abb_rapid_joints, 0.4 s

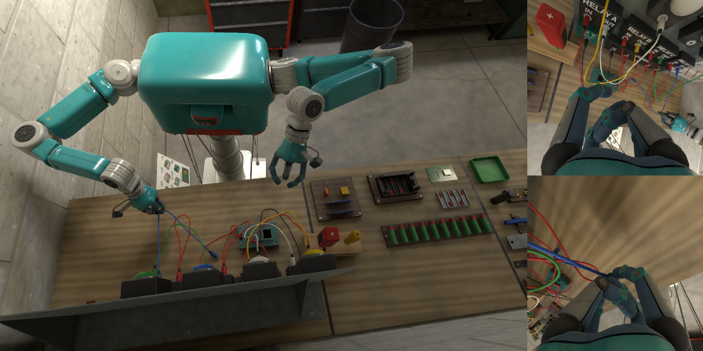R joints 71 60 -63 120 -101 74 72, 440 -161 965, 23 26 -94, -97 -2 -24, 0, tips 0 22 80, 4 0 121, 0 -7 98, -6 0 122. L joints 126 90 -93 129 -82 66 50, 424 249 1194, 58 -17 -80, 76 -24 60, 0, tips 0 -22 80, 15 0 123, 0 7 98, -15 0 123. Torso joints 443. Base. Camera 712 187 1860, -42 1 -91, 0 100 1
T_ROB_R: MoveAbsJ [70.6,60.2,-62.9,120.1,-101.1,73.6,71.9], vmax, fine, tool0;
T_ROB_R: g_MoveTo 0.0;
T_ROB_R: Set_thumb [0.0,22.1,79.9];
T_ROB_R: Set_index [4.2,0.0,120.8];
T_ROB_R: Set_middle [0.0,-7.5,97.8];
T_ROB_R: Set_ring [-6.2,0.0,122.0];
T_ROB_L: MoveAbsJ [126.2,89.9,-93.0,129.1,-81.6,66.0,50.3], vmax, fine, tool0;
T_ROB_L: g_MoveTo 0.0;
T_ROB_L: Set_thumb [0.0,-22.1,79.9];
T_ROB_L: Set_index [15.1,0.0,122.9];
T_ROB_L: Set_middle [0.0,7.4,98.0];
T_ROB_L: Set_ring [-15.2,0.0,122.7];
Set_torso [442.8];
Set_base [0.0,0.0,0.0];

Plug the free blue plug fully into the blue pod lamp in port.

T_ROB_R: MoveAbsJ [70.7,60.1,-62.7,119.7,-100.9,73.6,71.5], vmax, fine, tool0;
T_ROB_R: Set_thumb [0.0,23.9,84.5];
T_ROB_R: Set_index [2.5,0.0,119.8];
T_ROB_R: Set_middle [0.0,-16.6,86.8];
T_ROB_R: Set_ring [-2.6,0.0,119.9];
T_ROB_L: Set_thumb [0.0,-23.4,85.1];
T_ROB_L: Set_index [15.0,0.0,123.0];
T_ROB_L: Set_middle [0.0,16.7,86.7];
T_ROB_L: Set_ring [-15.0,0.0,122.7];
Set_base [0.1,0.0,0.0];
